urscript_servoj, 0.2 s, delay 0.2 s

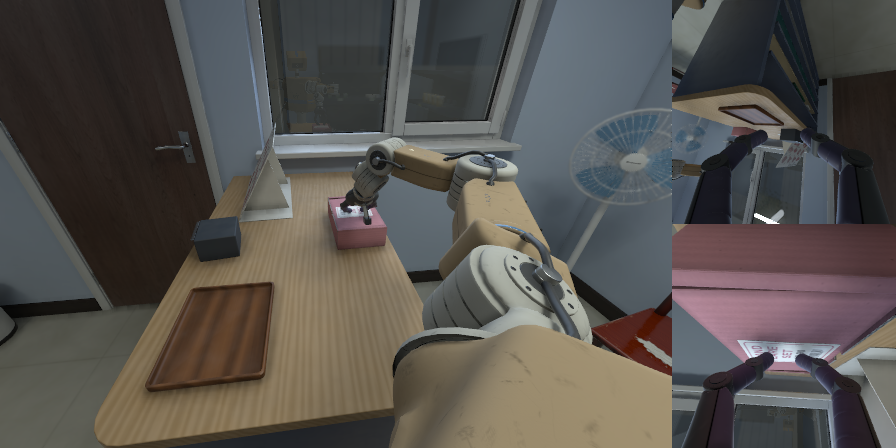R joints 112 88 -108 78 -58 -29 33, 394 -774 948, 40 -57 -72, 80 60 -3, 24, tips 0 -20 146, 0 21 147. L joints 94 32 -90 67 -49 38 -21, 535 109 987, 10 -80 -59, 96 24 -16, 38, tips 0 27 146, 0 -27 147. Torso joints 452. Base. Head -60 30. Camera 71 -81 1345, 43 -75 -51, -87 -50 0
servoj([1.9586, 1.5306, -1.8827, 1.3610, -1.0125, -0.5078, 0.5837]) # right
rq_move(206) # right
set_thumb([0.000, -0.020, 0.146]) # right
set_index([0.000, 0.021, 0.147]) # right
servoj([1.6428, 0.5665, -1.5753, 1.1630, -0.8542, 0.6684, -0.3742]) # left
rq_move(179) # left
set_thumb([0.000, 0.027, 0.146]) # left
set_index([0.000, -0.027, 0.147]) # left
set_torso([0.452])
set_base([0.000, 0.000, 0.0000])
set_head([-1.0471, 0.5316])

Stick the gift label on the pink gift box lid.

servoj([1.9193, 1.5164, -1.8987, 1.3803, -0.9830, -0.5200, 0.6218]) # right
servoj([1.6430, 0.5628, -1.5769, 1.1585, -0.8540, 0.6695, -0.3746]) # left
set_index([0.000, -0.027, 0.146]) # left
set_base([0.000, 0.000, -0.0005])
set_head([-1.0446, 0.5326])
